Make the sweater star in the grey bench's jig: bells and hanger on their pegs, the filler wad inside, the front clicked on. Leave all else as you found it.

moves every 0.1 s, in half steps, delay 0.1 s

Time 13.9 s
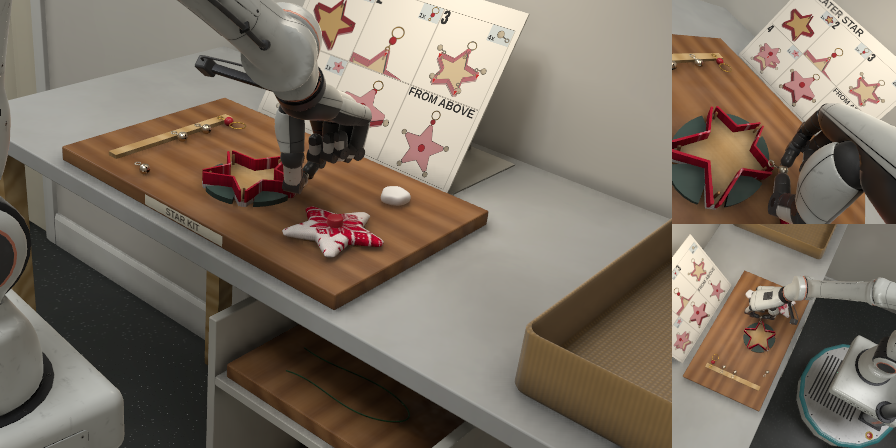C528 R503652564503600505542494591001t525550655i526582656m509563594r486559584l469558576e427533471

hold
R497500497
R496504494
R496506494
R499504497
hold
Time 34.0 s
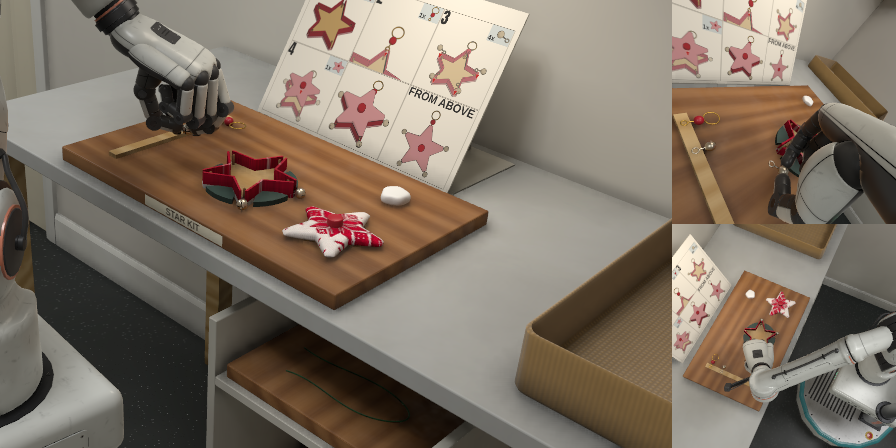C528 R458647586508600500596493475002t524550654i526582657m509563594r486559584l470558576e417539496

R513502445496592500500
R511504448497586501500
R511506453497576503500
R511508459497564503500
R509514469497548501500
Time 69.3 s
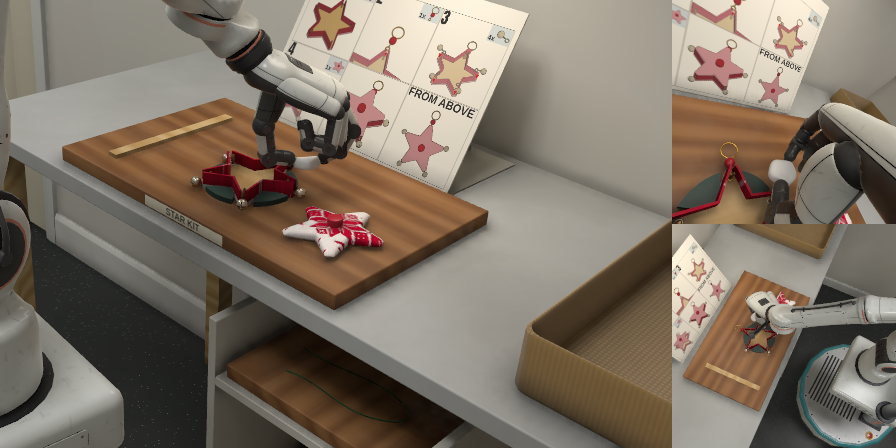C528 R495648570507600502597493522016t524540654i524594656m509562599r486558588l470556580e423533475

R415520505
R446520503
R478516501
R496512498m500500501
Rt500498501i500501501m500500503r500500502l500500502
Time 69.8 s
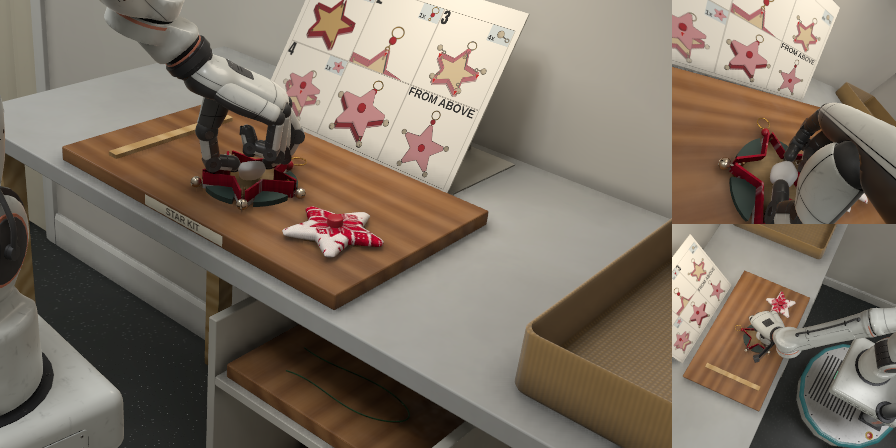C528 R483652571506600501597494522016t524540654i524594656m509562600r486558588l470556580e421533476

Rt500496501i500503501m499500505r500500503
Rt500496501m499500505l500500502
Rr500500503l501500503
Rr500500503
Rt500499500
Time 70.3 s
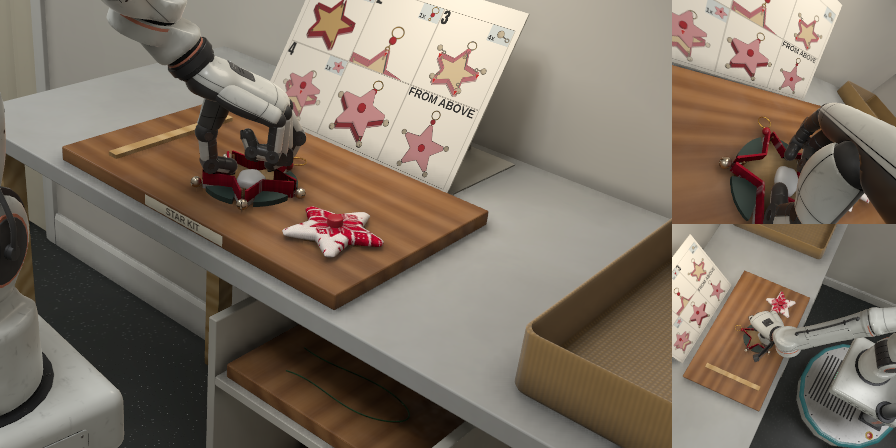C528 R483652571505600501597495522022t524536655i524597657m508562605r486558593l470556584e421533476

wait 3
R499492497
R502484496
R505476493
R513476484t500504500i500497500
R533480464t500503499i500498499m500500499r500500499l500500499
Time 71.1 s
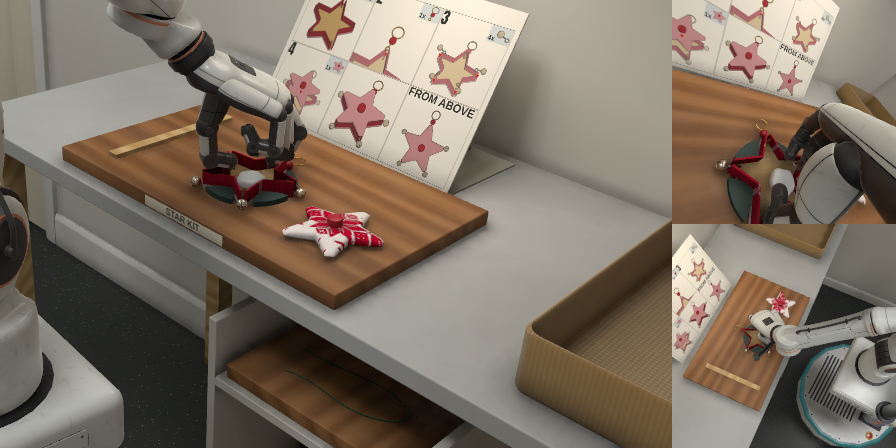C528 R483649570505600501597495523023t524536655i524597657m508562605r486558594l470556584e420533472

R553488442m501500497r500500497l500500498
R572494424t500499500i500499500m501500500r500499500l500500501
R583496414500502500500t500499500i500499500m500500499r500500499l500500499
R583498412m500500498r500500498l500500499
R580500415t500502500i500499500m500500501r500500501l500500501
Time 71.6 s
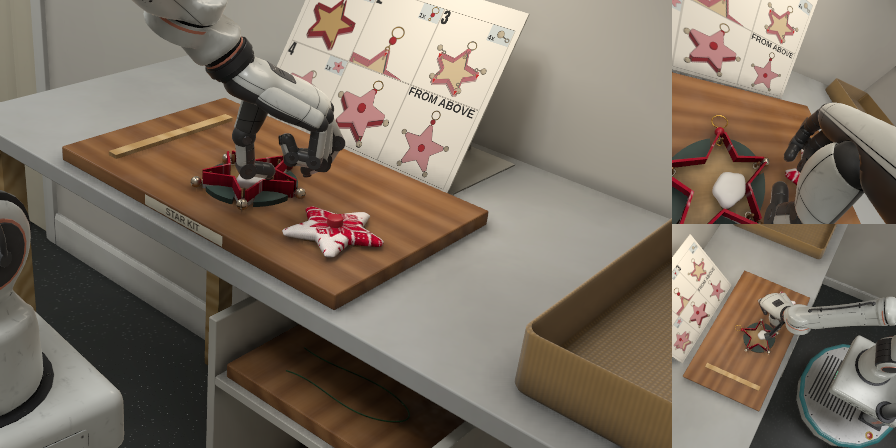C528 R501647552504600501597496522019t524538654i524594656m509562604r486557592l470556584e418532463

R565504430i500499500m500500501r500500501l501500501
R550508445i500499500m500499500r499500500l501500499
R528508471m500500501r500500501l501500500
R511506489i500499500m500500499r500500499l500500499
Ri500500501m500500502r500500502l500500502
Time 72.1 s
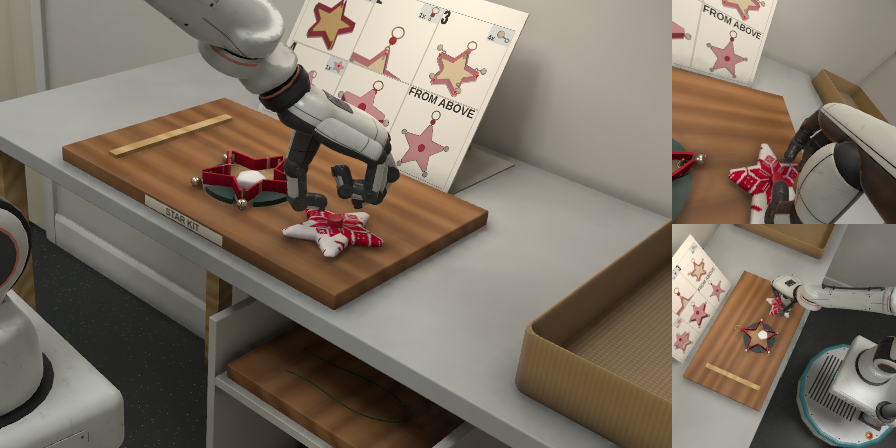C528 R514649538504600502597496522016t524540654i524593656m509562604r486557593l470556583e418532463

Rl500500501
hold
Ri500500499
hold
hold
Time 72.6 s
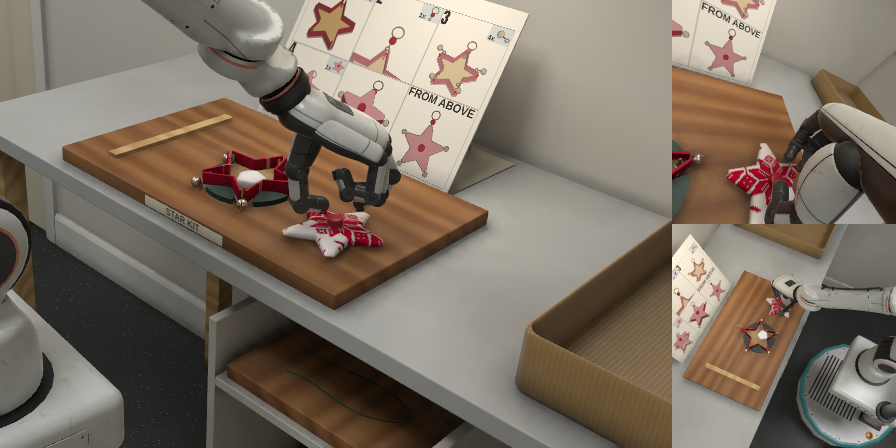C528 R514649538505600501598495522016t524540654i524594656m509561605r486557594l470556585e418532463

hold
R500500500
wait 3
R495504496
R492508492
R494512493
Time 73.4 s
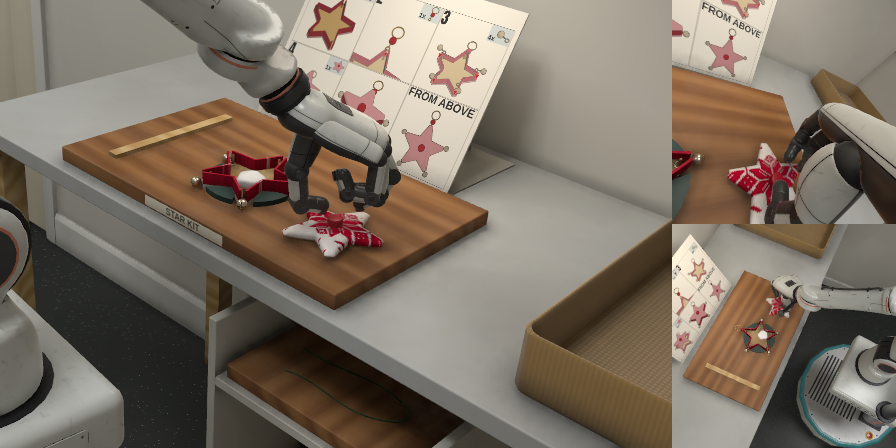C528 R514650538505600501598495522016t524540654i524594656m509561605r486557594l470556585e418532463

R499514497
R501514498
R501512498
R500508500
R500504500
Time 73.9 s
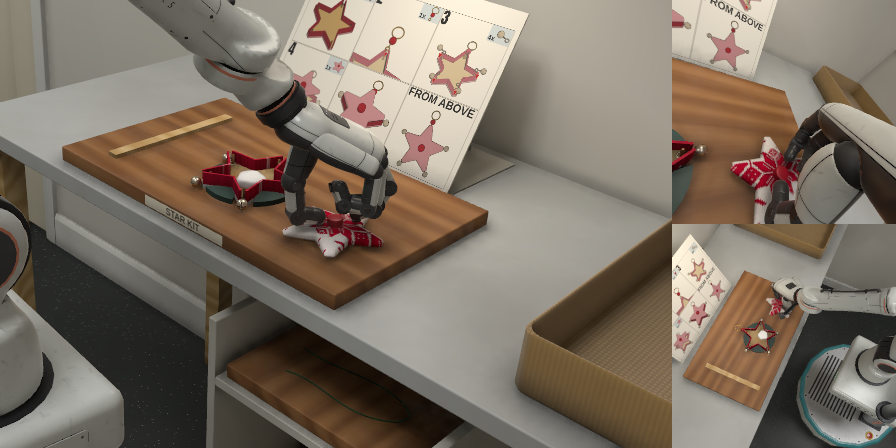C528 R513653537505600501597495522016t524540654i524594656m509561605r486557594l470556585e419532464

hold
R499500497
Rt500502500i500498500
Rt500504500i500496500
hold
Rt500503500i500496500
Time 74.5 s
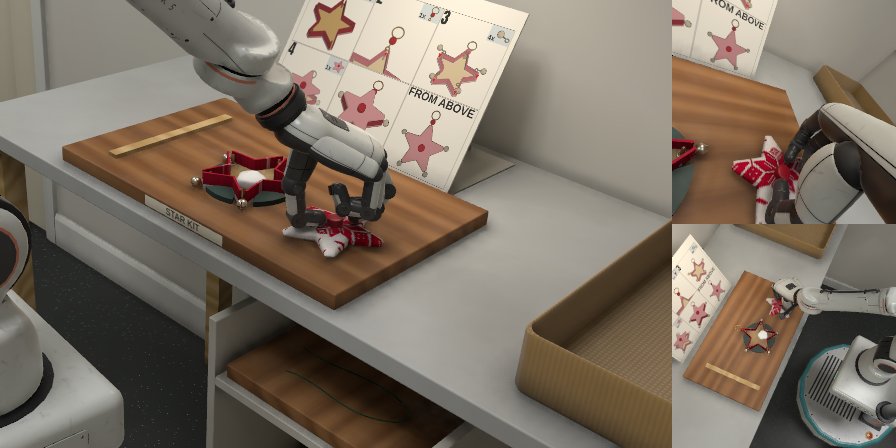C528 R513654537505600501598495522012t524543654i525591656m509561605r486557594l470556585e419532464

Ri500495500
Rt500502500
Rt500502500i500495500
Rt500503500i500495500
Rt500500501
Rt501500500i500499499
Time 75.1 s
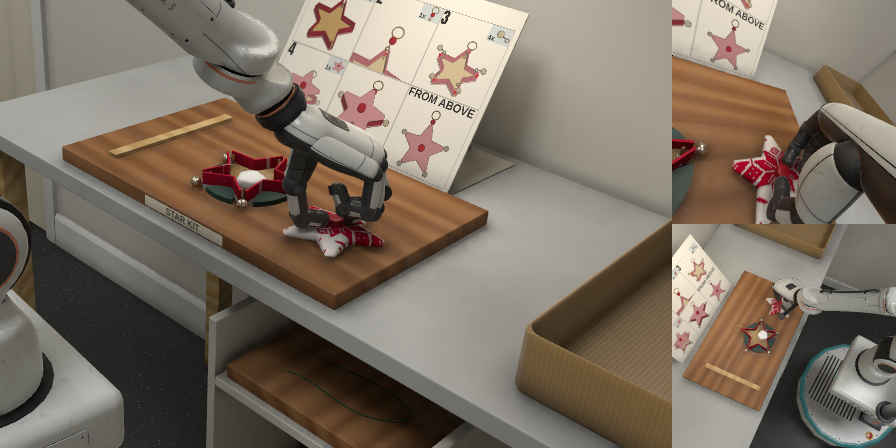C528 R513654537505600501598495522007t524545655i525585657m509561605r486557594l470556585e419532464

Rt501502499i501497498m500500497r500500497l501500498
Rt501505498i501495497m500499495r500500496l501500496
Rr500500496
Rt501506498i501494498m500500495r500500496l501501496
Rt500504499i500496499m500500495r500500496l501501496
Rt500502500i500498500r500501496
Ri500498499m500501496r500501496l500501497
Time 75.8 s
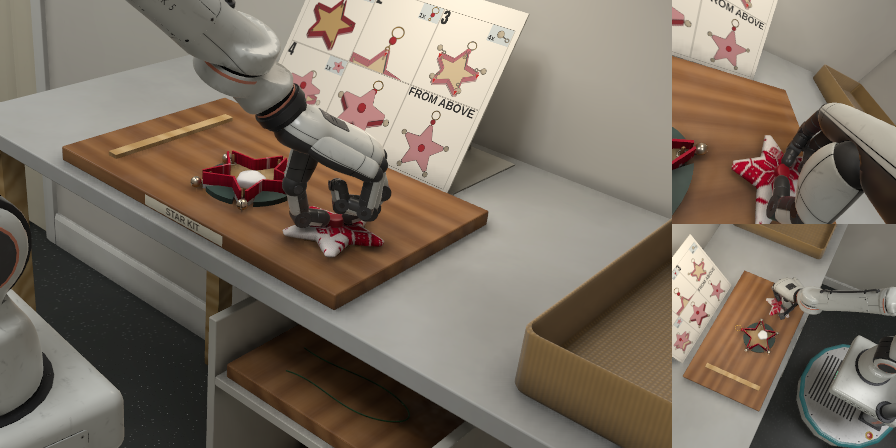C528 R513654537505600501597495522005t525546654i525584657m509561597r486557587l470557578e419532464

R500498500
R500492500r499502498
R498482499
R498468499
R497462503
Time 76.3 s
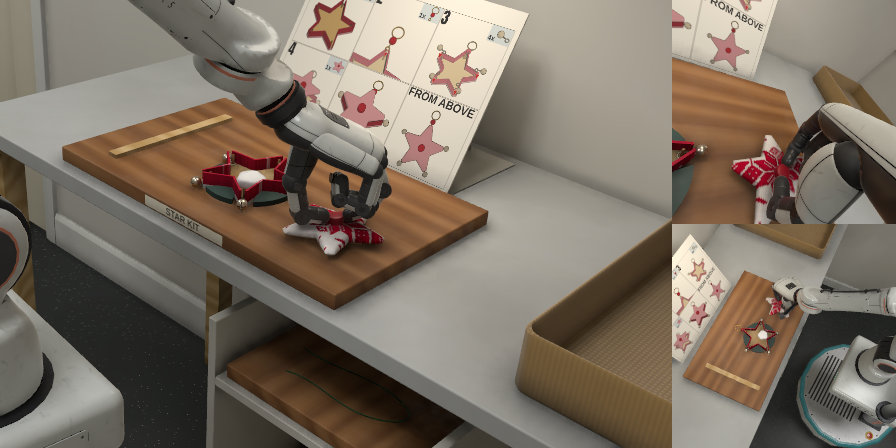C528 R513652537505600501598495522006t524546655i525584657m509562594r486559584l470558576e419532463

R480464522
R460470544
R439482567t500504499
R424492585t500504498i500496498m500501499r500501499l500500499
R415500596i501496498m500501498r500501498l500501498
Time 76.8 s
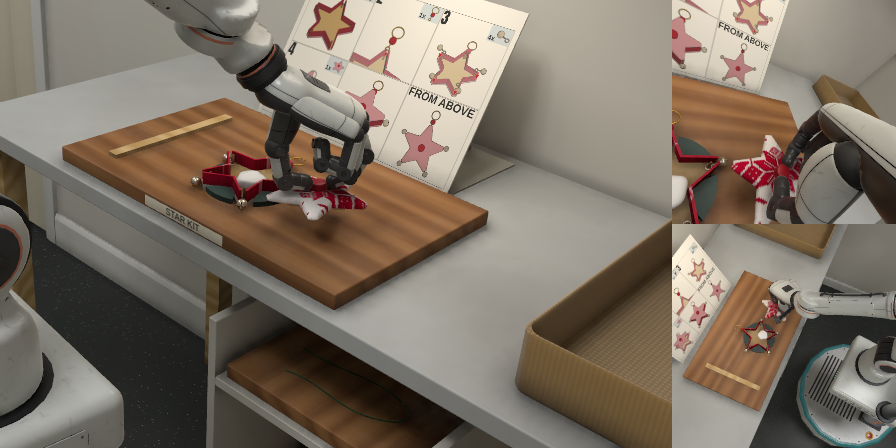C528 R503644549506600501598494521006t524546655i525584657m509562594r486559584l470558576e417532462

R413502596t501505498i501495498m500501497r500501497
R424504581501498503500m500501497r500501497l500501498
R442506564t501506498i501494498
R467506536m500501498l500501499
R487504514m500500499r499501499
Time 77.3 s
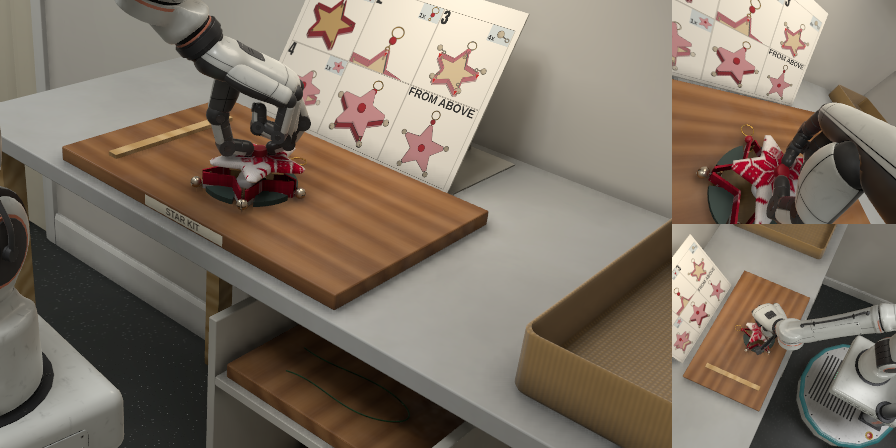C528 R484644570506600501597494522006t525546654i525583657m509564590r486560580l469559573e420532472

R497502501
Rt500505498i500496498
R501500498t500503499i500497499m500500501r500500501l501499501
Rm500499503r500499502l501499502
Rm500499504r500499503l501498503
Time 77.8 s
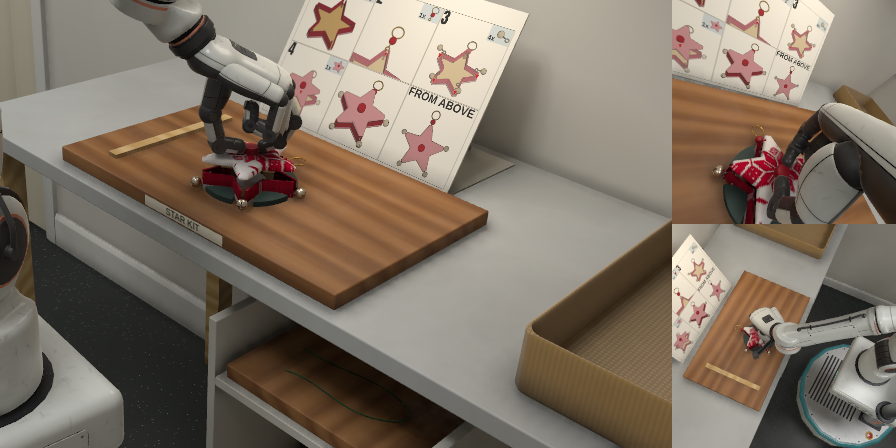C528 R483645571505600501597495522006t524546654i525584657m509564590r485561580l469559573e420533472

R502502496m500499504r500499503l501499502
R503506497
R503508499
R501508498
R499508497
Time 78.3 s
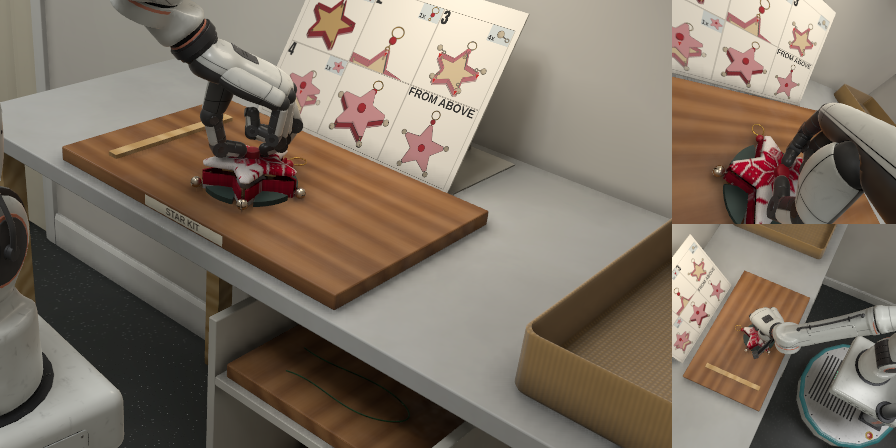C528 R484647571505600501597495522006t524546654i525584657m509563594r486559584l469558576e420533473

R501508498
R501508498
R501508498
R501510498l501500501
R501514498l501500500
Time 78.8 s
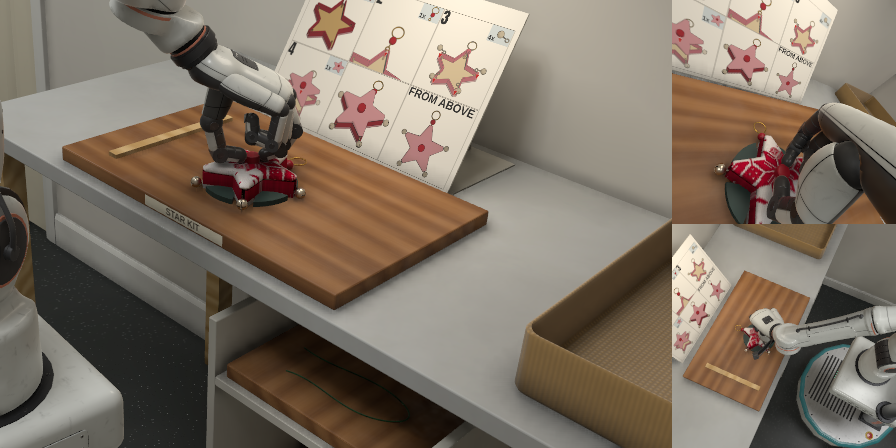C528 R484648571505600502597495522006t524546654i525584657m509563594r486559584l469558576e420533474

R499518497t501505499i501496499m500500498r500501498l501500499
R499522497i501495499m500501497r500501497l500501498
R501524498t501506499i501494498m500501496r500501497l500501497
R501524498r500501497
R501524498
